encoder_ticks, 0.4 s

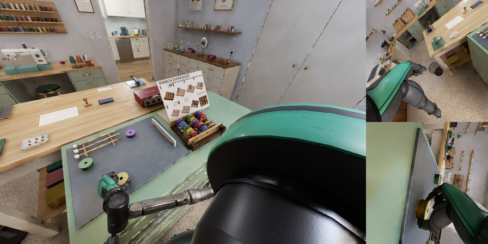R joints 10 21 -54 113 -36 -75 6, 446 -81 28, 45 -61 -65, 80 60 0, 32, tips 15 14 124, 15 78 125, 6 44 68, -10 40 61, -21 40 55. L joints -14 86 62 107 90 -98 14, 396 451 455, 0 0 -100, -100 0 0, 96, tips 15 12 123, 21 -106 124, 4 -106 125, -13 -107 122, -28 -104 102. Torso joints 343. Base. Head -48 37. Camera 102 -64 562, 50 -59 -63, -74 -67 4
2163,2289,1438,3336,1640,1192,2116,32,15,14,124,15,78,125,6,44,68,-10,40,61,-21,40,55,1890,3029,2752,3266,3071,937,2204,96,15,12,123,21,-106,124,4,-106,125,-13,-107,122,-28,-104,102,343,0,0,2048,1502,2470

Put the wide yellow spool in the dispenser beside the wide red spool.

2170,2290,1454,3389,1661,1152,2079,18,16,27,122,16,66,124,6,44,65,-10,40,58,-21,40,53,1890,3029,2752,3266,3071,936,2204,96,15,12,123,21,-106,124,4,-106,125,-13,-107,122,-28,-104,102,343,0,0,2048,1503,2470
